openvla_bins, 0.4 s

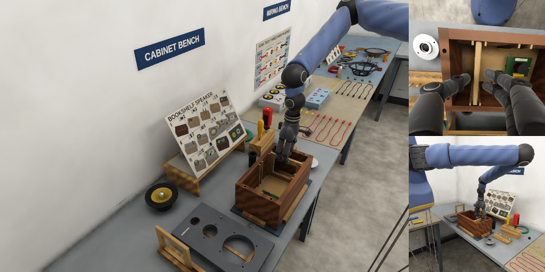R 359 85 1129, 4 84 54, -62 45 -64, 27, tips 0 -25 177, 15 24 179, -15 24 178. Base. Camera 890, -6 -83 -56

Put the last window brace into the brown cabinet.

102 107 90 128 128 128 61 128 125 128 128 131 128 128 130 128 128 128 128
